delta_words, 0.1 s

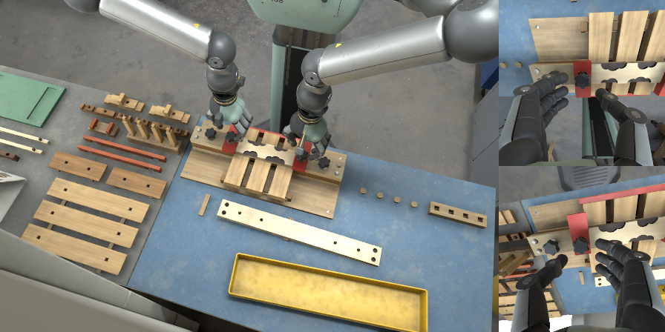R -82 917 575, 0 100 1, 93 0 -37, 43, tips 0 -32 145, 23 29 147, 0 29 147, -23 29 147. L 124 914 512, 1 100 -1, -92 1 40, 42, tips 0 31 145, 23 -29 147, 0 -29 147, -23 -29 147. Base. Camera 1064, -3 90 44, 100 3 0

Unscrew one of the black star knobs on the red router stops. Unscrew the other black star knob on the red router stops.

R left 1 down 11 away 1 cw 11 close 1t500500500i500499500m500499500r500499500 L left 1 down 11 cw 15 close 1t500500500i500500500m500500500r500500500
